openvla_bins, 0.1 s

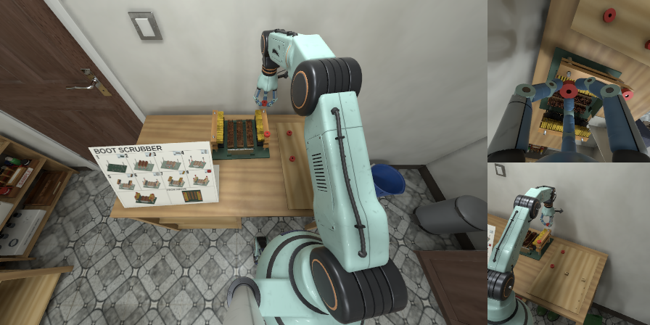R 101 -290 777, 0 46 89, -12 88 -46, 25, tips 0 -19 147, 17 10 147, -19 11 146. Base. Head 0 62. Camera 741, 0 -47 -88

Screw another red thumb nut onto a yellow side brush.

129 131 135 128 128 128 18 128 128 128 128 128 128 128 128 128 128 128 128 128 128
